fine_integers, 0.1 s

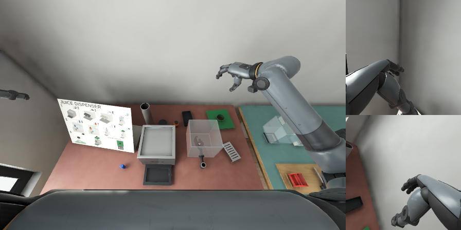R 589 -257 364, 31 7 -95, 76 58 29, 73, tips 17 2 124, 28 90 125, 6 92 125, -13 40 67. L 374 459 534, 75 -7 -66, -42 -82 -38, 96, tips 17 13 122, 29 -106 123, 6 -107 125, -18 -107 121. Base. Head 0 55. Camera 122 0 748, 57 0 -82, 0 -100 0
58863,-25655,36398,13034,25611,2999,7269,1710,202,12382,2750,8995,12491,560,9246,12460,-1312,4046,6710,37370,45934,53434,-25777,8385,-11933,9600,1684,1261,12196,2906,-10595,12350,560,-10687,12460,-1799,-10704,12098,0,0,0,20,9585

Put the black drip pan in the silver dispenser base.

58881,-23557,33388,16094,23997,3529,5317,1710,1302,12382,2650,7895,12491,560,8046,12460,-1294,4028,6724,37390,45947,53423,-25775,8387,-11939,9600,1683,1261,12197,2905,-10594,12350,560,-10686,12460,-1799,-10705,12098,1,0,1,25,9583
